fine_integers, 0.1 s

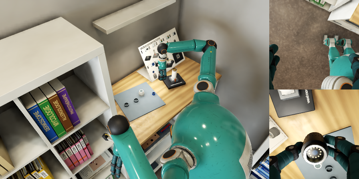R 410 -382 153, 0 1 -100, -64 77 0, 35, tips 0 -27 145, 12 26 147, -12 26 146. L 265 339 345, 1 -1 -100, 0 -100 1, 126, tips 0 75 145, 12 -74 147, -12 -74 147. Base. Camera 11 621 1120, 38 -59 -71, -87 -48 -6
40993,-38218,15316,-10715,29469,101,3541,0,-2663,14527,1152,2587,14650,-1151,2588,14628,26512,33904,34511,31346,12,85,12610,0,7514,14545,1151,-7407,14654,-1152,-7407,14654,0,0,0

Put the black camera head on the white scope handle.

39848,-41282,16269,-13086,28538,-46,2057,0,-1830,14321,1152,1953,14462,-1151,1974,14469,26516,33904,34507,31353,10,84,12610,0,7514,14545,1151,-7407,14654,-1152,-7407,14654,-16,-6,-3
